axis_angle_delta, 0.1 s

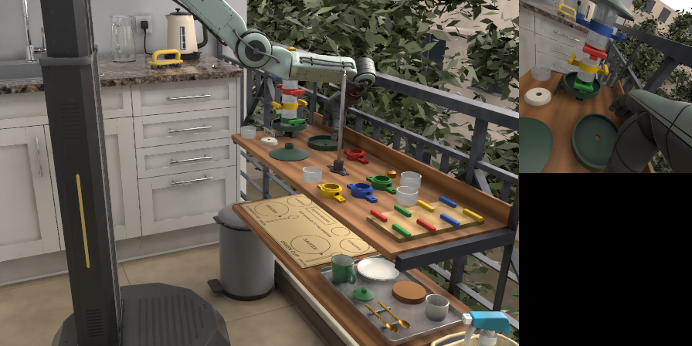R 656 131 62, -20 7 -98, 17 98 3, 115, tips 19 -25 140, 27 137 142, 5 138 143, -16 139 138. Base. Camera 78 -1511 570, 19 91 -36, 98 -20 1

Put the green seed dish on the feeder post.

position: 0.1 0.6 -0.5; rotation: -0.60 -0.59 -0.55 0.1; thumb: 0.0 0.0 0.0; index: 0.0 0.0 0.0; middle: 0.0 0.1 0.0; ring: 0.0 0.0 -0.1
base: 0.0 0.0 0.0
